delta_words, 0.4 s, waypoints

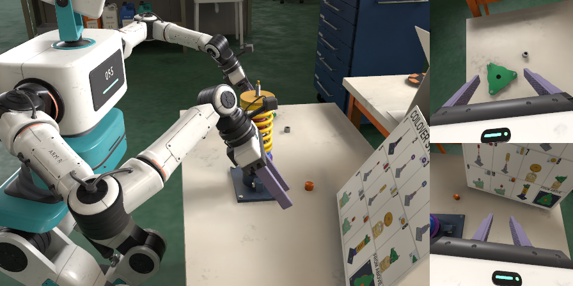R 138 548 805, 54 84 -1, -3 1 -100, 48. L 143 609 1447, 55 83 4, 7 0 -100, 128. Base. Camera 670, -1 46 89, 100 2 0

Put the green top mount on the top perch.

L right 14 down 42 tipaway 0 open 1
